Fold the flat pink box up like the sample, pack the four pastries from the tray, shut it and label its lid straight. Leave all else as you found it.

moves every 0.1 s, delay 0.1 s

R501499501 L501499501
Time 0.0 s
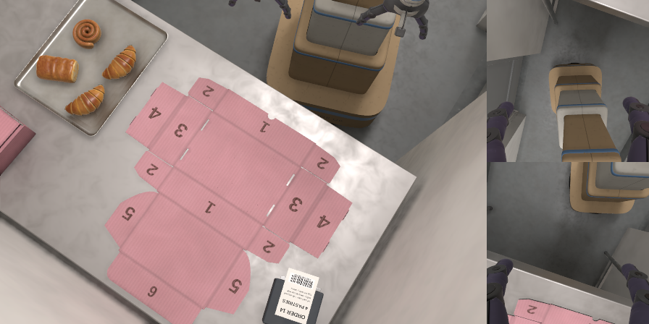C577 R511808419500600500597500476126t500426646i500574647e523771483 L587784394500600500403500524126t500575646i500426647e633687391

hold
hold
R501498501
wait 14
Rt500501500i500499500 L501498501t500499500i500501500
Rt500512500i500488500 L501493501t500488500i500512500
L501488501
Rt500510499i500489499 L502490501t500489500i500511500
Rt500507499i500490499 Lt500493500i500511500
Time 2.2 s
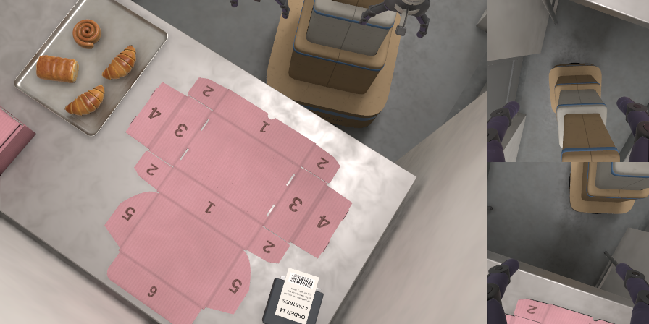C577 R511808419500600500597500476109t500437646i500562647e523771483 L587781394500600500403500524110t500563646i500437647e634685391

Rt500506500i500489500 Lt500494500i500511500
Rt500506500i500488500 Lt500495500i500511500
Rt500506500i500488498 Lt500494500i500511500
Rt500507500i500488494 Lt500493500i500511496
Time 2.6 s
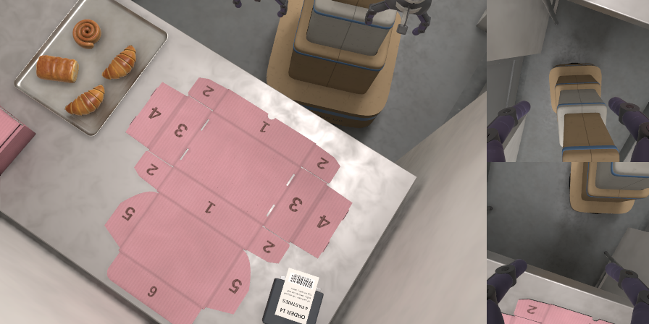C577 R511808419500600500597500476089t500444646i500550647e523771483 L587781394500600500403500524090t500556646i500449647e634684391

Rt500508500i500487488 L501498502t500492499i500511491
Rt500508500i500487486 Lt500492499i500513484
Rt500508496i500496493 L502498502t500492496i500510487
Rt500508493i500497495 Lt500492493i500504493
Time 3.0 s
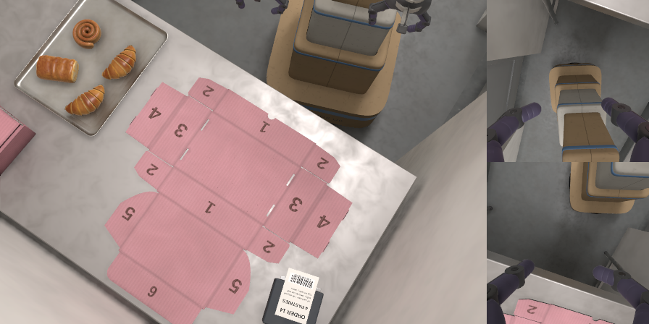C577 R511808419500600500597500476062t500454646i500532634e523771483 L587781394500600500403500524063t500546646i500466635e634684391

Rt500508490 L501499501t500492491i500502498
Rt500511488i500498498 Lt500489488
Rt500512495i500493497 Lt500491496i500504498
Rt500499501i500499500 Lt500491500i500515494
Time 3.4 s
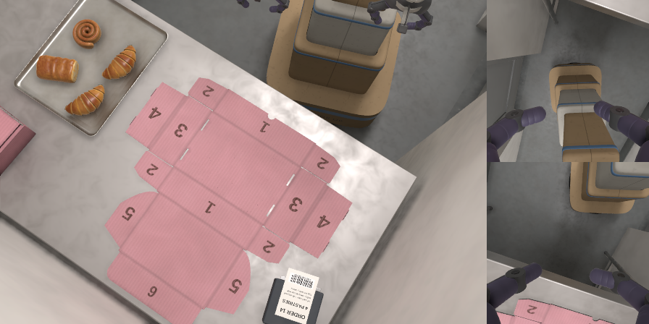C577 R511808419500600500597500476048t500467634i500531631e523771483 L587781394500600500403500524048t500533634i500469631e634684391

Rt500498498i500501500 Lt500503502i500499500
Rt500499496 Lt500501495
Rt500504498i500493498 Li500492503 B503499497
Rt500499501i500501500 Lt500499496 B510496490
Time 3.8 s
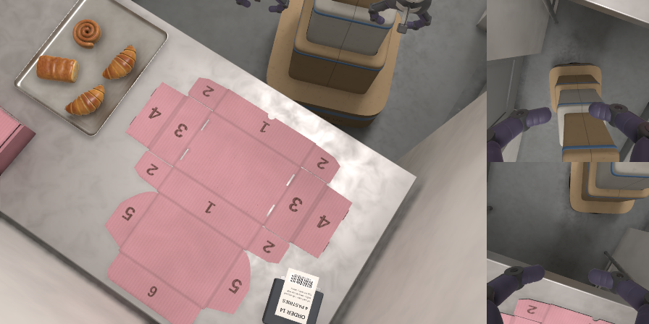C577 R510808419500600500597500476046t500468631i500530630e522771483 L587781394500600500403500524044t500532632i500471630e634684391

Rt500501500i500498500 B518492483
Rt500500498i500504501 B525489476
B530486471
B535483466
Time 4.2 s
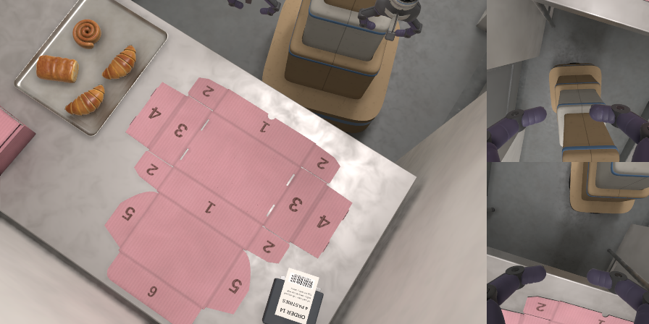C577 R502808417500600500596500470043t500469631i500529630e516771478 L577781387500600500404500530045t500531630i500469631e621685380

B538482462
B540481460
B541481460
B540481461
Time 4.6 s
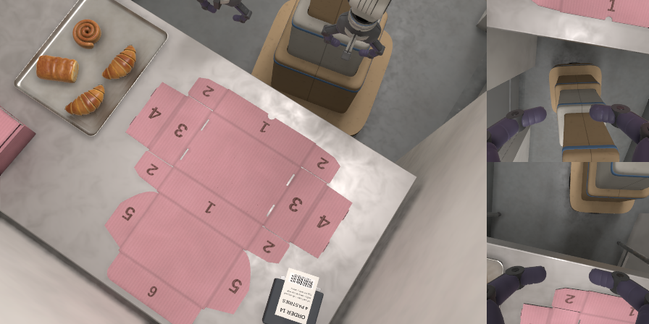C577 R483808414500600500592500460045t500469630i500530630e504771474 L554781376500600500408500540045t500531630i500469631e597684363

B536483464
B533485467
B527488473
B521490480
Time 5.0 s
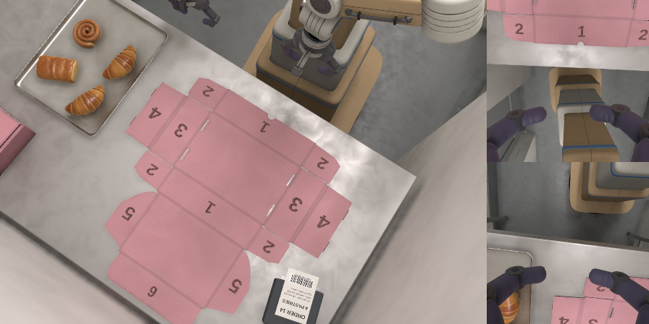C577 R464808413501600500586500450045t500469630i500530630e494771471 L531781367501600500414500550045t500531630i500469631e576684351

B514494487
B507497494
hold
hold
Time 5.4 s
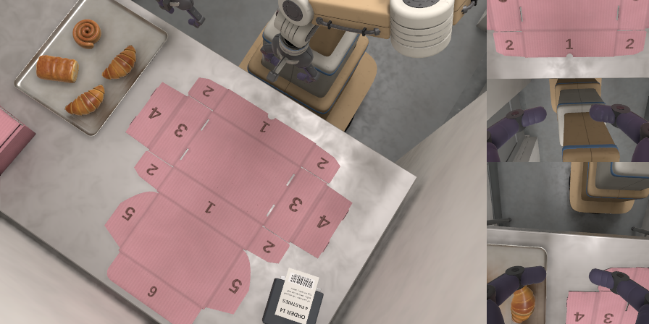C577 R460808413500600500585500448045t500469630i500530630e491771470 L526781365500600500415500552045t500531630i500469631e570684348

hold
hold
hold
hold
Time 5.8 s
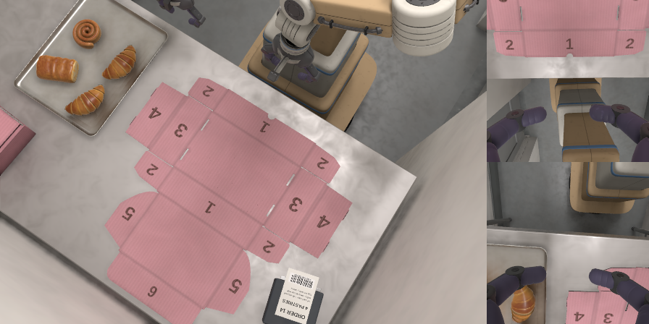C577 R460808413500600500585500448045t500469630i500530630e491771469 L526781365500600500415500552045t500531630i500469631e570684349

hold
hold
hold
R501499500500502500500
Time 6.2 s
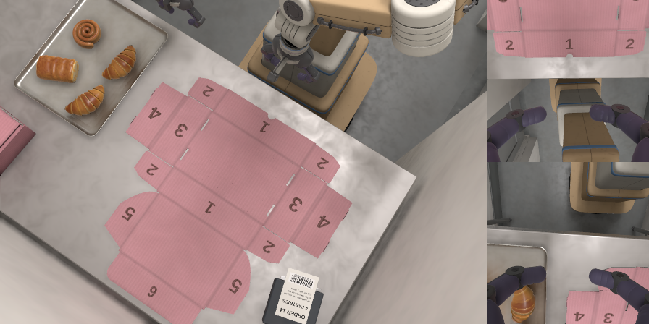C577 R460808413500600500585500448045t500469630i500530630e491771470 L526781366500600500415500552045t500531630i500469631e570684349

R500499498500505500500
R500499497499508501500
R501500496499512501500e500500497
R501500495499516501500e501499496
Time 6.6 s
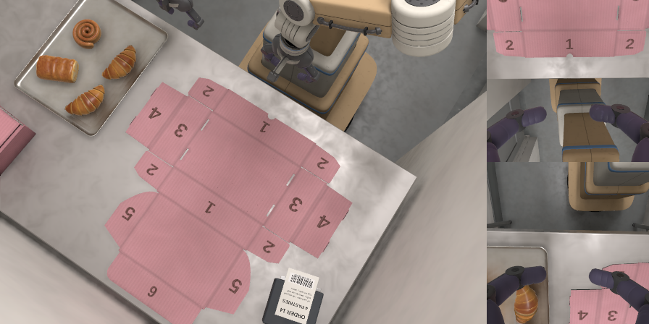C577 R460808412500600499580500440045t500469630i500530630e491771469 L526781365500600500415500552045t500531630i500469631e570684349

R501500494499519501500e500499495
R500501492498523501500e499499495
R500501490497525501500e499500495
R501501490497528501500e498499495
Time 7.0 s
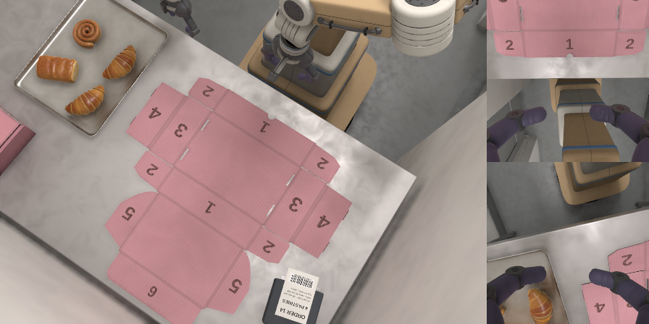C577 R460809408498600498558499419045t500469630i500530630e491771467 L526781365500600500415500552045t500531630i500469631e570684349

R501501489496532501500e498499494
R501501488496534501500e499499494
R501502487495535500500e499499493
R502501486495537499500e499499493
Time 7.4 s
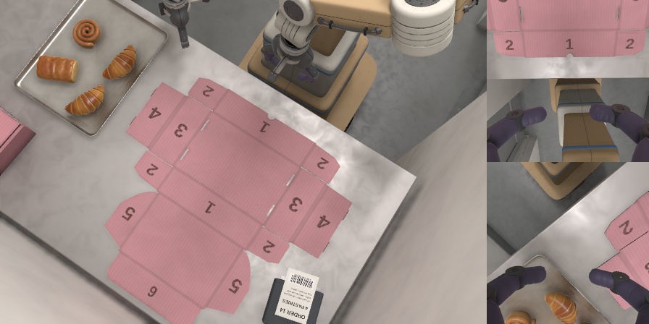C577 R460810403495600494515495401045t500469630i500530630e490770466 L526781365500600500415500552045t500531630i500469631e570684349

R502501486494538498500e499499493
R503501485493540498500e499498493
R504502485493541497500e499498493
R504501485493540496500e498498493
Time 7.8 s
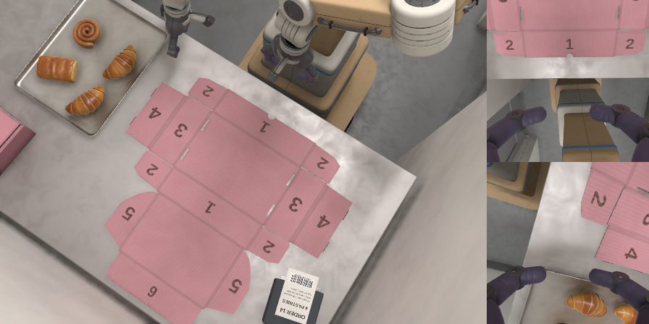C577 R460811396493599489459487410045t500469630i500530630e490770463 L526781365500600500415500552045t500531630i500469631e570684349

R504501485493540496500e498498493
R504501485493540495500e499498493
R505501485492539494500e499499493
R505500486492538494500e499499493
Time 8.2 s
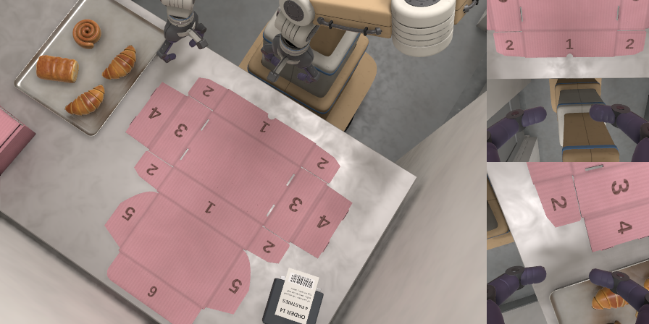C577 R461812390492598484415485449045t500469630i500530630e489769461 L526781365500600500415500552045t500531630i500469631e570684349

R506500487493536494500e499498493
R506500487494534493500
R506500489494531493500
R505500490494528493500
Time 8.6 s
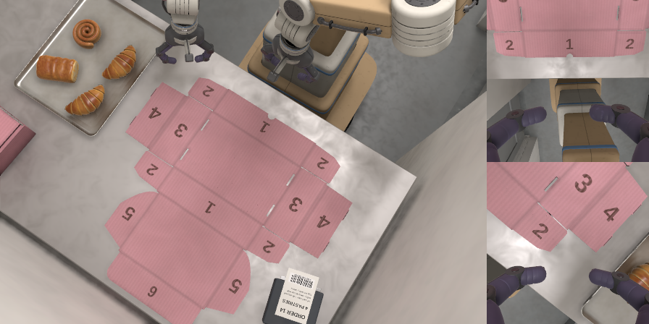C577 R464813383492598479400491499045t500469630i500530630e489769459 L526781365500600500415500552045t500531630i500469631e570684349

R506500491495526493500
R506499492495523494500
R505499493496520495500
R504499495497516495500
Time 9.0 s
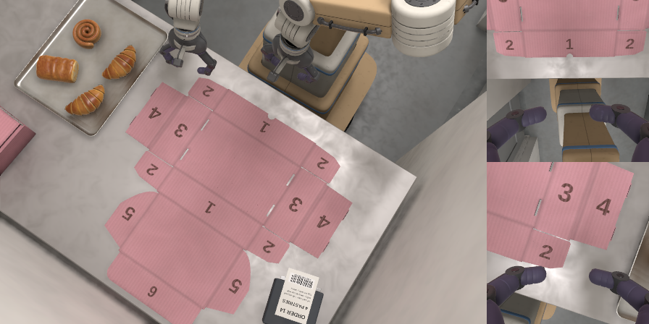C577 R466814379493597475407502535045t500469630i500530630e489768458 L526781365500600500415500552045t500531630i500469631e570684349

R503499496498513496500e498498493
R503499497498509498500e497498494
R502499499498506498500
hold
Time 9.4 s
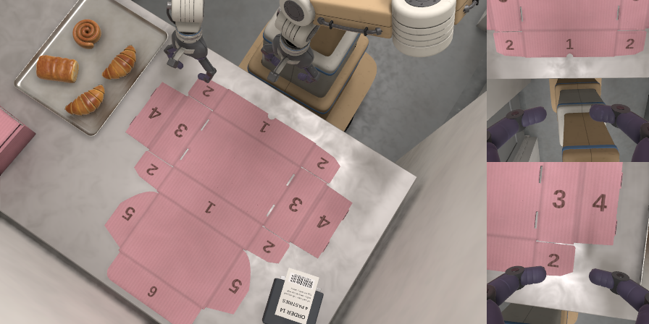C577 R467814377493596474414508551045t500469630i500530630e489768457 L526781365500600500415500552045t500531630i500469631e570684349

hold
hold
hold
R502498501
R502497501
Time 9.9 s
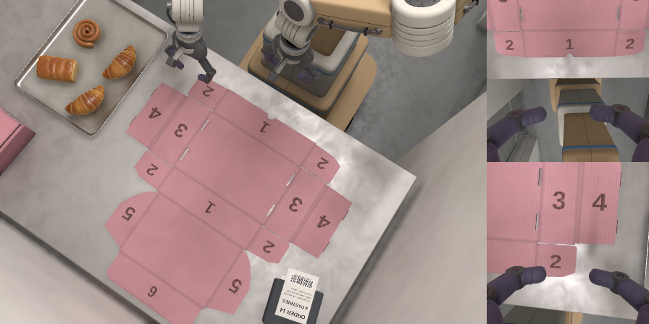C577 R467814377493596473415509552045t500469630i500530630e489768457 L526781365500600500415500552045t500531630i500469631e570684349

hold
hold
hold
L500500501500499501500
L497502504501496503500
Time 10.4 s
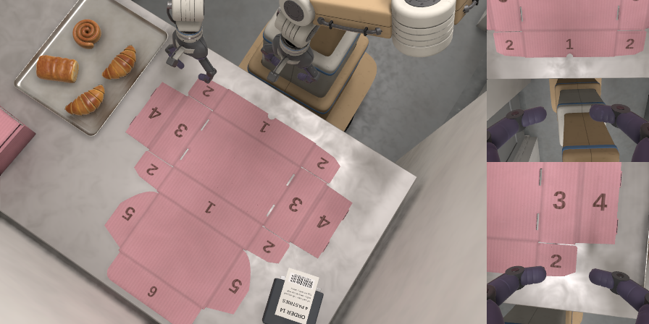C577 R467813377493596473415509552045t500469630i500530630e489768457 L526781365500600500414500552045t500531630i500469631e570685349

L491506508502491506500e503513495
L485509512503485509500e505524492
L479511515505478513500e507535491
L476512515507471516500e512542489
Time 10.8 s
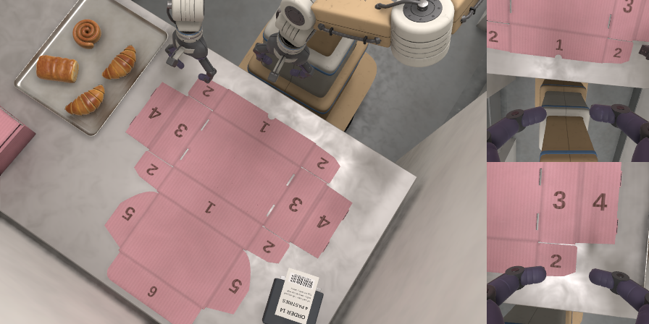C577 R467813377494596473415509552045t500469630i500530630e490769457 L519785370487599504406487532045t500531630i500469631e572694346

L473512511509463519500e515549491
L474510504510455519500e520554493
L479508494512449519500e526558496
L488508482513444519500e532560501
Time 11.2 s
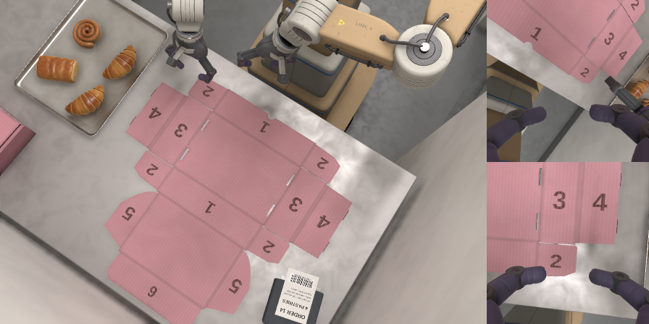C577 R467813377493596473415509552045t500469630i500530630e489768457 L507790371460591500413462468045t500531630i500469631e580716343

L500511470513441518500e536559506
L514514460512438516500e539556511
L529516454510440513500e539550515
L542518453507442511500e540544518
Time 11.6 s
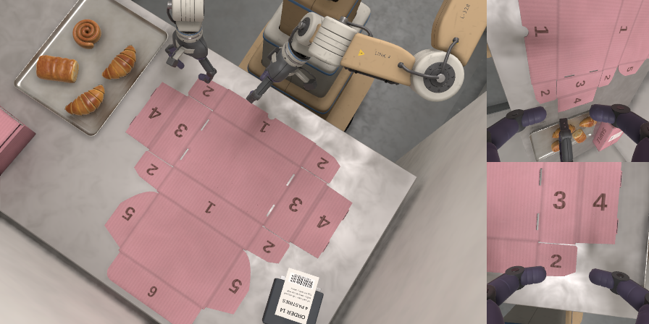C577 R467813377493596473415509552045t500469630i500530630e489768457 L511795355450583475480460410045t500531630i500469631e595739347

L550519457504446510500e538536519
L552516464501454507500e533528518
L549513471499463505500e527520516
L539508480498472503500e518514511
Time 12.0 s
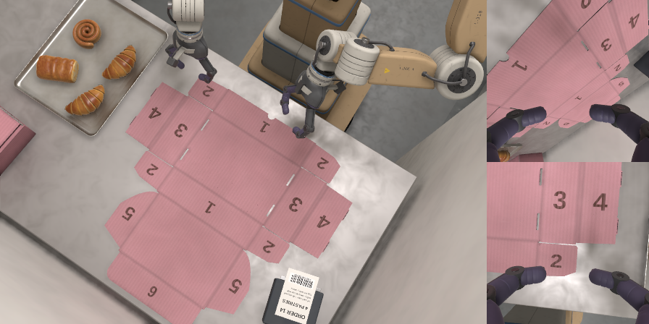C577 R467813377493596473415509552045t500469630i500530630e489768457 L532803338468580449545466417045t500531630i500469631e609751355

L526505489498482502500e511508508
L512501496499492501500e505503503
L504499500499497500500e501500500
Le498499499
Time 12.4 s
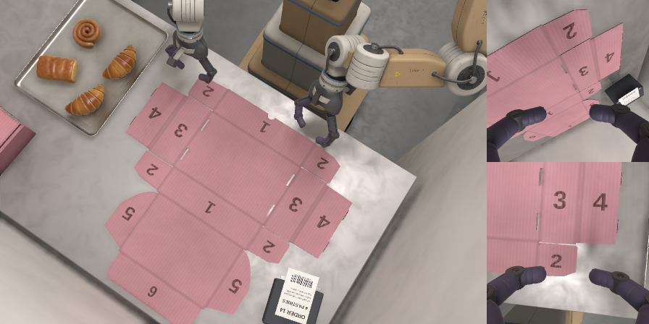C577 R467813377493596473415509552045t500469630i500530630e489768457 L540805334475579443559466427045t500531630i500469631e613754357

hold
hold
L499498501501499501500
L494494499503493506500
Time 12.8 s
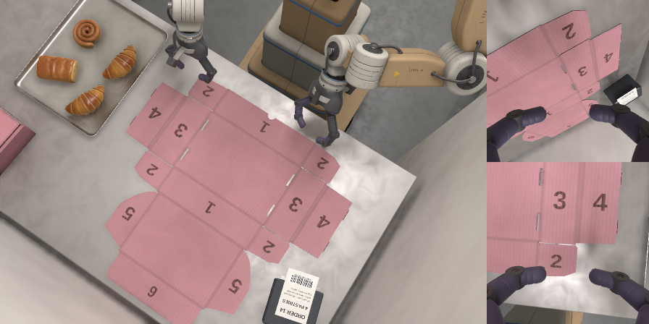C577 R467813377493596473415509552045t500469630i500530630e489768457 L540804334476579443559466427045t500531630i500469631e612754357

L486488496506482515500
L479482491510469524500
L476478486515458532500
L479475479520447539500
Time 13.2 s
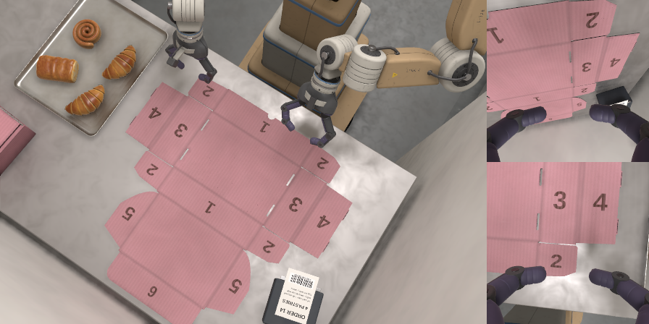C577 R467813377493596473415509552045t500469630i500530630e489768457 L531798330474579444591500458045t500531630i500469631e609757362

L487477473524438543500
L499483469528428545500
L513493469530424543500
L527506472533420541500
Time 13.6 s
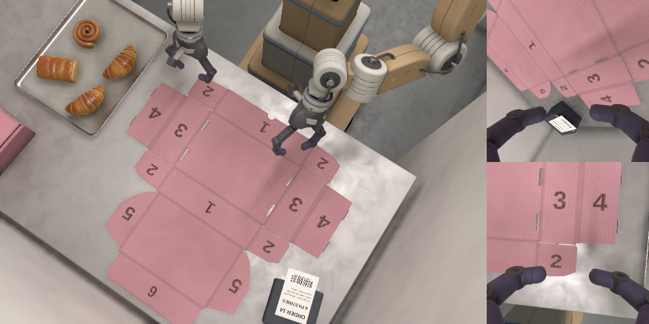C577 R467813377493596473415509552045t500469630i500530630e489768457 L530792318476585453562551560045t500531630i500469631e602762372

L537519480533422535500
L544529490532424529500
L543533501529433522500
L538533508525443516500
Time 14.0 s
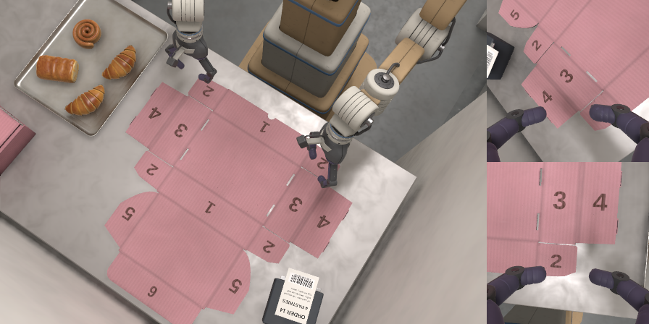C577 R467813377493596473415509552045t500469630i500530630e489768457 L547804313478594473452514587045t500531630i500469631e597766384

L529527511520457510500
L521518510514470506500
L510508506506486502500
hold
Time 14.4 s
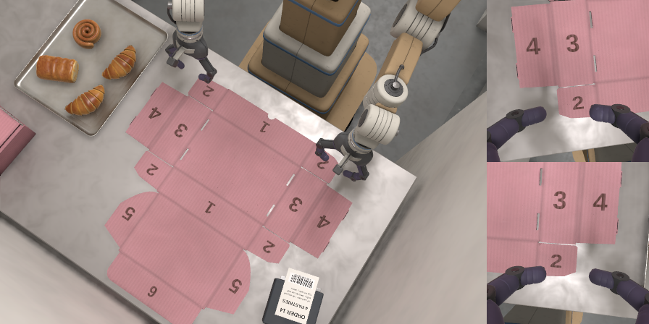C577 R467813377493596473415509552045t500469630i500530630e489768457 L556813317478596483418491557045t500531630i500469631e596767388

L501499501
hold
hold
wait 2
L499498501
